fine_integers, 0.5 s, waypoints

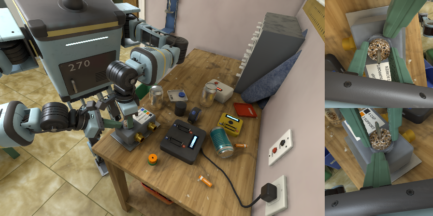R 434 -59 981, 23 81 -54, 97 -26 1, 0. L 452 -22 995, -1 1 -100, -98 22 1, 35. Base. Camera 828 -215 1464, -52 51 -69, 65 75 7
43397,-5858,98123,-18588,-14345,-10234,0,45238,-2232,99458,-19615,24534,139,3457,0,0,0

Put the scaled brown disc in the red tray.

43328,-6000,96551,-18913,-14463,-9783,10,45435,-2355,100340,-19621,24544,94,31,-2,7,1
